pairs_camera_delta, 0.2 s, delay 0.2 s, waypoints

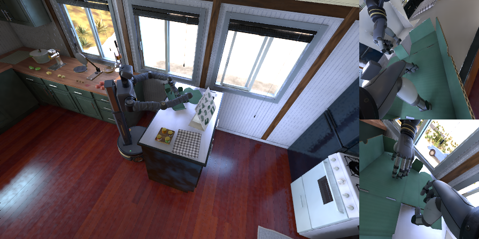R 78 -244 1962, -6 54 84, -5 -84 54, 22, tips 17 22 105, 16 75 107, 6 44 75, -10 40 66, -21 39 59. L -73 -306 2075, -1 69 72, -63 -57 53, 96, tips 15 11 122, 21 -106 124, 4 -105 126, -12 -107 122, -28 -104 102. Base. Camera 1327, 4 -68 -73

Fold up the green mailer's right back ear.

R: position x=-14 y=-28 z=+44 rotation rx=-1.2 ry=-0.2 rz=+0.1 grip=+1 thumb thumb_x=+2 thumb_y=-1 thumb_z=+2 index index_x=+0 index_y=+0 index_z=+0 middle middle_x=+0 middle_y=+0 middle_z=+0 ring ring_x=+0 ring_y=+0 ring_z=+0 little little_x=+0 little_y=+0 little_z=+0 | L: position x=-2 y=+6 z=+11 rotation rx=+0.6 ry=-0.7 rz=+1.5 grip=-9 thumb thumb_x=+1 thumb_y=-3 thumb_z=+1 index index_x=+0 index_y=+0 index_z=+0 middle middle_x=+2 middle_y=+7 middle_z=+2 ring ring_x=+0 ring_y=+0 ring_z=+0 little little_x=+0 little_y=+0 little_z=+0
